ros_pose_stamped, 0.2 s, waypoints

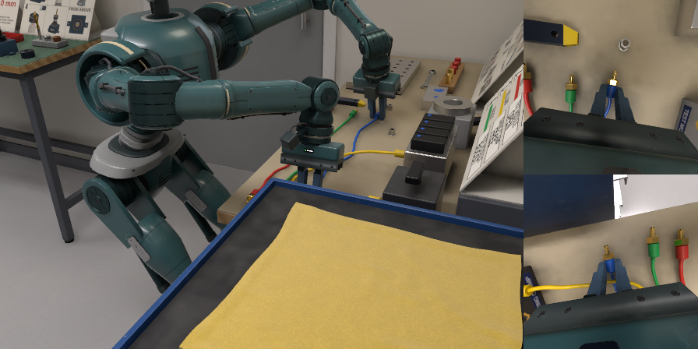R 489 -222 14, 1 -25 -97, -100 -4 0, 16. L 498 260 14, 3 26 -96, 99 -12 0, 16. Base. Camera 798 -1014 547, -40 78 -48, 90 44 -4
right_pose: {position: {x: 0.4889, y: -0.2216, z: 0.0142}, orientation: {x: 0.716, y: -0.686, z: 0.093, w: 0.087}}
right_gripper: {position: 0.0156}
left_pose: {position: {x: 0.4979, y: 0.2595, z: 0.0143}, orientation: {x: -0.740, y: -0.659, z: -0.101, w: 0.088}}
left_gripper: {position: 0.0156}
base: {forward: 0.0000, left: 0.0000, turn_left: 0.000}

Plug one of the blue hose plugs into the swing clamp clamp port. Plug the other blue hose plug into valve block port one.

right_pose: {position: {x: 0.4897, y: -0.2186, z: 0.0332}, orientation: {x: 0.737, y: -0.664, z: 0.095, w: 0.085}}
right_gripper: {position: 0.0000}
left_pose: {position: {x: 0.4980, y: 0.2568, z: 0.0313}, orientation: {x: -0.757, y: -0.640, z: -0.105, w: 0.081}}
left_gripper: {position: 0.0000}
base: {forward: 0.0001, left: 0.0000, turn_left: 0.000}
